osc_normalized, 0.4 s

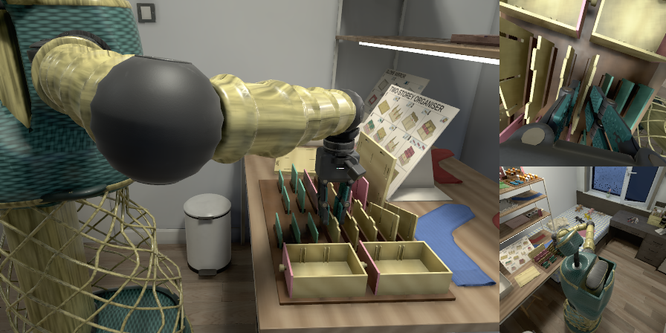R 608 -365 72, 0 0 -100, -99 13 0, 22. Base. Camera 299 -1028 460, 17 91 -37, 98 -18 1

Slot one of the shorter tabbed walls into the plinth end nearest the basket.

[0.002, 0.001, -0.054, 0.000, 0.000, 0.000, 0.61, 0.000, 0.000, 0.000]
